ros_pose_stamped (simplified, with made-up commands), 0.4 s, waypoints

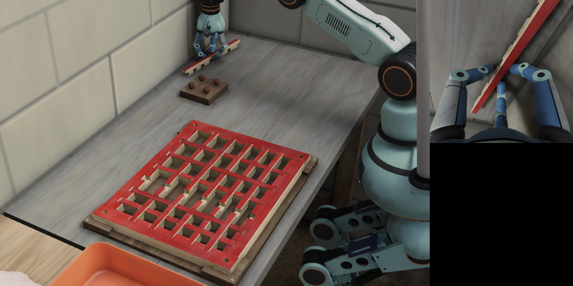R 584 -300 22, -1 0 -100, 94 -34 -1, 34, tips 0 -25 147, 22 13 147, -21 12 147. Base. Camera 24 1354 889, 26 -78 -58, -95 -31 0
pose: {position: {x: 0.5843, y: -0.3003, z: 0.0225}, orientation: {x: -0.818, y: -0.576, z: 0.002, w: 0.003}}
gripper: {position: 0.0339}
thumb: {thumb_x: 0.0000, thumb_y: -0.0248, thumb_z: 0.1467}
index: {index_x: 0.0219, index_y: 0.0127, index_z: 0.1466}
middle: {middle_x: -0.0215, middle_y: 0.0122, middle_z: 0.1467}
base: {forward: 0.0000, left: 0.0000, turn_left: 0.000}

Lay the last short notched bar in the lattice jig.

pose: {position: {x: 0.5842, y: -0.3004, z: 0.0224}, orientation: {x: -0.818, y: -0.576, z: 0.001, w: 0.002}}
gripper: {position: 0.0147}
thumb: {thumb_x: 0.0000, thumb_y: -0.0128, thumb_z: 0.1467}
index: {index_x: 0.0119, index_y: 0.0067, index_z: 0.1466}
middle: {middle_x: -0.0115, middle_y: 0.0062, middle_z: 0.1467}
base: {forward: 0.0001, left: 0.0001, turn_left: 0.000}
